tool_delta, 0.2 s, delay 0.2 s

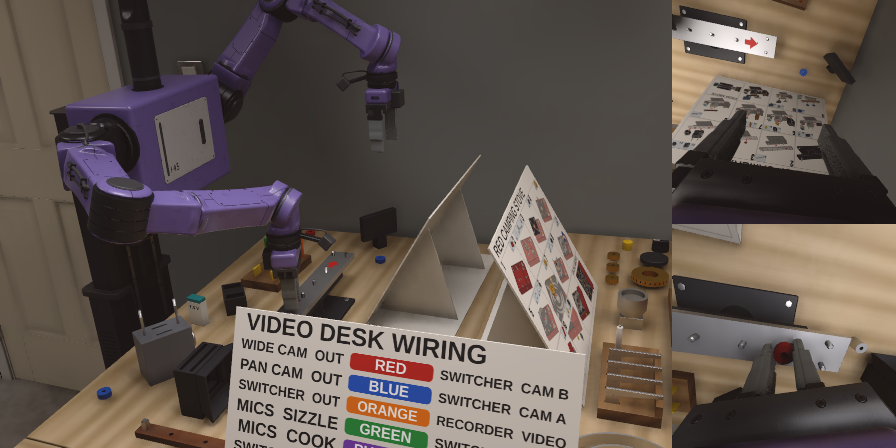R -140 661 1245, 1 100 0, -4 0 -100, 26. L 79 414 1514, 0 100 0, 38 0 93, 94. Base. Camera 755, -3 37 93, 100 8 0

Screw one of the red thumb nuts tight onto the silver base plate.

R499500502500500625490 L499500500 B500500500
